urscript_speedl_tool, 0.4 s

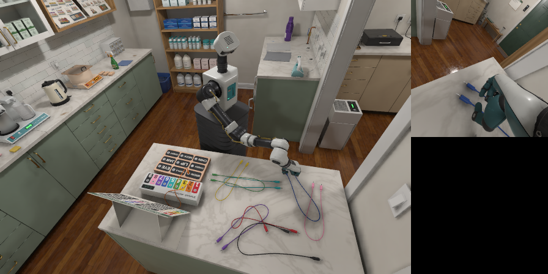R 406 986 700, 0 100 0, 99 0 14, 6, tips 18 32 106, 18 62 108, 6 44 74, -10 40 66, -21 39 60. Base. Camera 1898, -6 68 73, 100 9 0

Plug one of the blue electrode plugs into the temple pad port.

speedl(in_tool([0.013, -0.005, 0.049, 0.00, 0.01, 0.04]), a=5)
rq_move(239)
set_thumb([0.000, 0.000, 0.000])
set_index([0.000, 0.000, 0.000])
set_middle([0.000, 0.000, 0.000])
set_ring([0.000, 0.000, 0.000])
set_little([0.000, 0.000, 0.000])
set_base([0.000, 0.000, 0.000])
